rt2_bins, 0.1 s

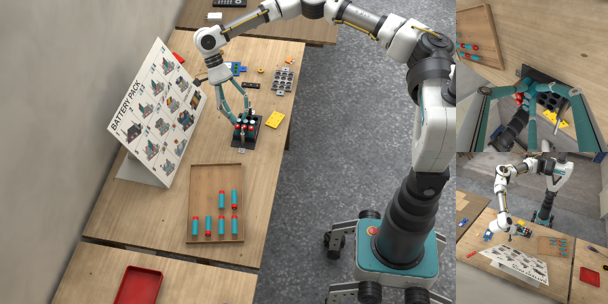R 618 -158 862, -39 45 -80, -37 -87 -31, 20, tips 0 -16 199, 12 8 198, -15 10 199. Base. Camera 380 973 2176, 15 -60 -79, -98 -17 -6

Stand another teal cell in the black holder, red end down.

0 128 128 128 128 128 128 225 128 128 128 128 128 128 128 128 128 128 128 128
